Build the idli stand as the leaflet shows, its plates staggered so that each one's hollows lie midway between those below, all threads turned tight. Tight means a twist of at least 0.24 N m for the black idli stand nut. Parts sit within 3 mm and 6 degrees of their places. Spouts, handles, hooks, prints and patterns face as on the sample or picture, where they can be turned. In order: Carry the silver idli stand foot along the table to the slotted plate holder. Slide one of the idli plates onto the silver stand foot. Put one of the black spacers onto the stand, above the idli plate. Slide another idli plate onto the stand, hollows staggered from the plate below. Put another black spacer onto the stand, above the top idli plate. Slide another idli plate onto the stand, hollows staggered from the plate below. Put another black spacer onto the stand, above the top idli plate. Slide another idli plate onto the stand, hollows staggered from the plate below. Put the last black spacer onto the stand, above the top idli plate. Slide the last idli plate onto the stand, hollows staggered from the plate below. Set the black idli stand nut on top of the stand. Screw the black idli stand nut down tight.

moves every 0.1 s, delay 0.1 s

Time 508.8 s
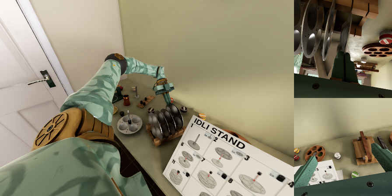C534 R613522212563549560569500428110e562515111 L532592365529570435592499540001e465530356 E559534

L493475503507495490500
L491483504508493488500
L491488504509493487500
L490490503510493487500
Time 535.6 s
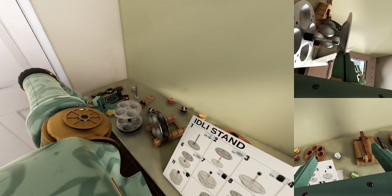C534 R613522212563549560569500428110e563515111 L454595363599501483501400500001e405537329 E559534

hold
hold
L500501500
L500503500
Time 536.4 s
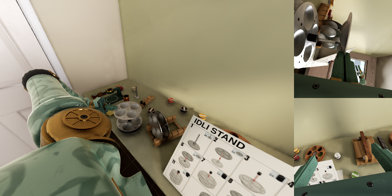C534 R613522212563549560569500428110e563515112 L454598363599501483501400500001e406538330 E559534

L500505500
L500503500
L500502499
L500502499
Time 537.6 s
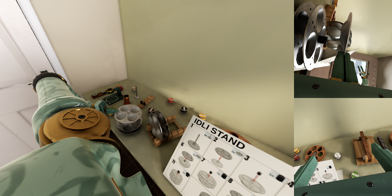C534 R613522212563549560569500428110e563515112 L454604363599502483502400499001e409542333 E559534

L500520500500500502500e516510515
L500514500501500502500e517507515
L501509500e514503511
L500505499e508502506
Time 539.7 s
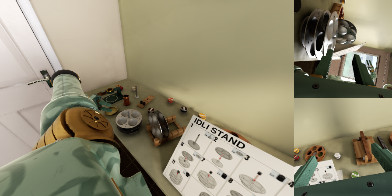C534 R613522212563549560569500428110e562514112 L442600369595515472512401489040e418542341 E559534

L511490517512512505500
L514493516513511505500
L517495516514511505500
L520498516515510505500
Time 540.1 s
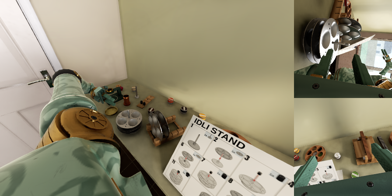C534 R613522212563549560569500428110e562514112 L447597377586529458516407468040e419542342 E559534

L521500516515510505500
L521501516515509505500
L522503517515508505500
L523505517515508506500
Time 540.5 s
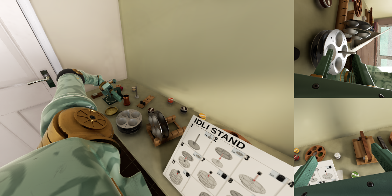C534 R613522212563549560569500428110e562514112 L456597384576545454516418445040e421542344 E559534

L524507517515507506500
L524508518516507506500
L523509518516507506500
L523511518516506506500
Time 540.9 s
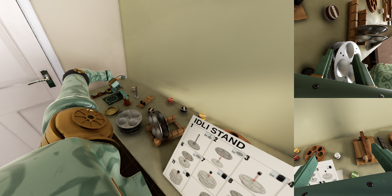C534 R613522212563549560569500428110e562514112 L465599391567560457515432428040e425544346 E559534

L522512518516506507500
L521512519516506507500
L521514519517505507500
L520515520517505508500
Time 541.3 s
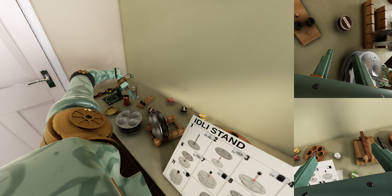C534 R613522212563549560569500428110e562514112 L477605400555578469511456411040e430546349 E559534

L520515520516505508500
L518516520516505508500
L517517520516504508500
L515520519515504507500
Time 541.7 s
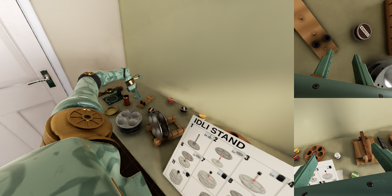C534 R613522212563549560569500428110e562514111 L486612409543589486507481402040e435549351 E559534

L513522516512503506500
L509520510507502504500
L504516503503500502500
L501509500
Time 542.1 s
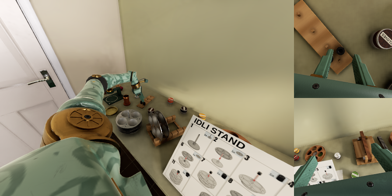C534 R613522212563549560569500428110e562514111 L492621416535594500503499400040e441553353 E559534

hold
hold
hold
L501503500500500500497
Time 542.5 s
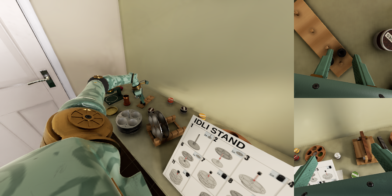C534 R613522212563549560569500428110e562514112 L492623416534594501503500400040e442553353 E559534

L502506501
L503511502500501500497
L503514502
L502512501
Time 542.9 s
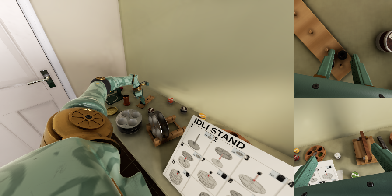C534 R613522212563549560569500428110e562514112 L493626417534594500503500400034e444555353 E559534

L501508500
L500504500
L500502500
hold
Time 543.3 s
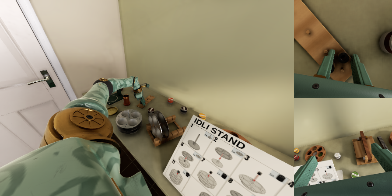C534 R613522212563549560569500428110e562514112 L494630417534594500502500400034e446557353 E559534

hold
L500499500500500500466
hold
L500500499
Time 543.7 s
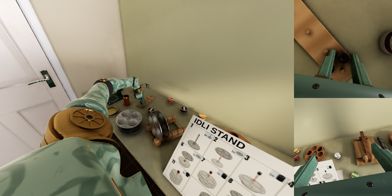C534 R613522212563549560569500428110e562514112 L494630417534594500502500400020e446557354 E559534

hold
L500499500
L500494500
L500486499
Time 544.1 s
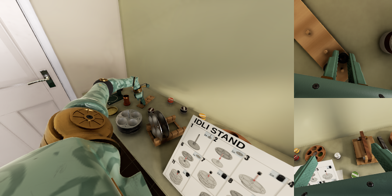C534 R613522212563549560569500428110e562514111 L494630417534594500502500400019e446557353 E559534

L499473496500500501500
L497464490499500502500
L495468474496500505500
L491475459493500507500
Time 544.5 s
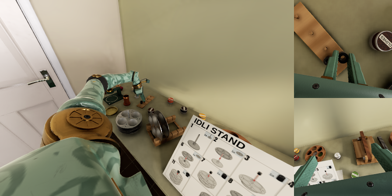C534 R613522212563549560569500428110e562514111 L493620415533595500503500400019e441552353 E559534

L486477455494500506500
L482475456497498503500
L480475457498497501500e460480476
L479474458499496500500
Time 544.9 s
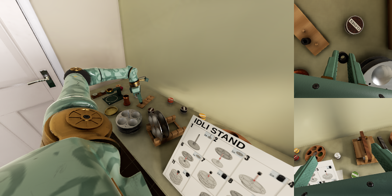C534 R613522212563549560569500428110e562514111 L486607394525597495505494400019e426542346 E559534

L479474459501496498500
L479475459502496497500
L480475458502495496500
L481476459502495496500
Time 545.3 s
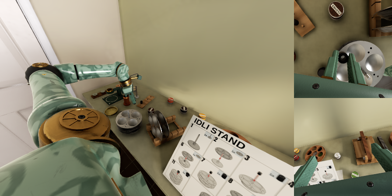C534 R613522212563549560569500428110e562514112 L477596377528596500512497401019e409534332 E559534

L483482461503496496500e473493458
L485490466503497497500e477499461
L491501480501498498500
L497509493
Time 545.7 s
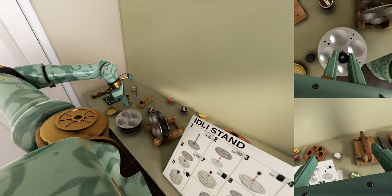C534 R613522212563549560569500428110e562514112 L471590361533594507518501402019e397531314 E559534

L499508500
hold
hold
L500500499
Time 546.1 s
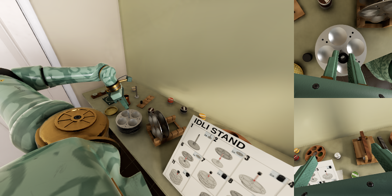C534 R613522212563549560569500428110e562514112 L470592361533594506518500402019e395531312 E559534

hold
L501501500
L501502500
L501504500
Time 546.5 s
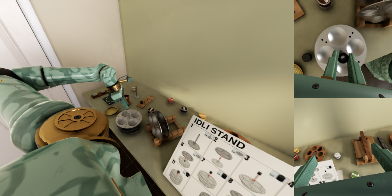C534 R613522212563549560569500428110e562514112 L470593360533594506518500402019e396531312 E559534

L502505500
L502505500
L501505500
L500505500
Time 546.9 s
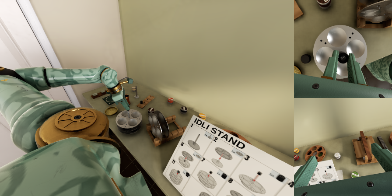C534 R613522212563549560569500428110e562514112 L471595360533594506518500402019e396531313 E559534

L499504500
L499503500
L500502499
L500502499
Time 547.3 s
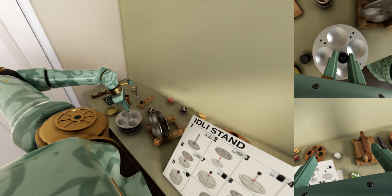C534 R613522212563549560569500428110e562514112 L471597360533594506518500402019e396532314 E559534

L500501500
hold
hold
hold
L500503500
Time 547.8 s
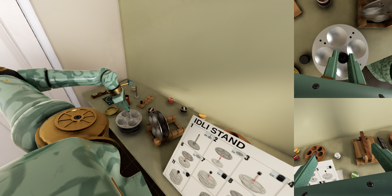C534 R613522212563549560569500428110e562514112 L471597360533594506518500402019e396532314 E559534

L500507500
L500514500
L499520500
L499522500e501508504
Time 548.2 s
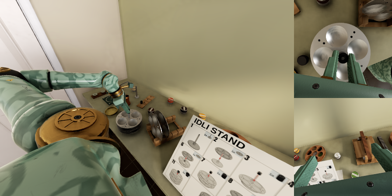C534 R613522212563549560569500428110e562514112 L471602360533594506518500402019e396532315 E559534

L500522500
L500516500
L500509500
L500505500
